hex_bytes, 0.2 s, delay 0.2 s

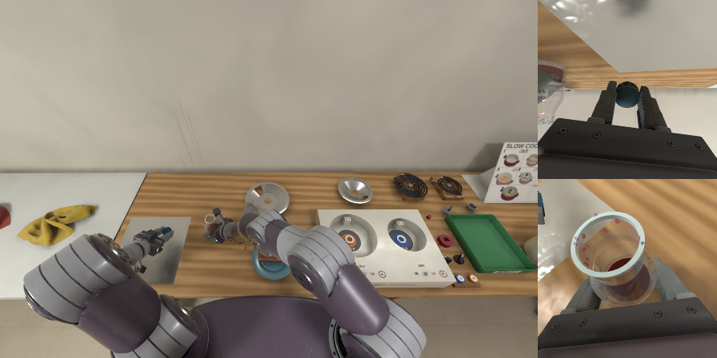R -238 851 458, -61 67 43, 58 0 82, 73. L -423 818 424, 22 61 77, -93 -12 36, 33. Base. Head 0 49. Camera 892, 0 75 66, 100 0 0

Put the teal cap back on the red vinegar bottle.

81A7FE7F48008008005F5800800800800800800B59800800800800800
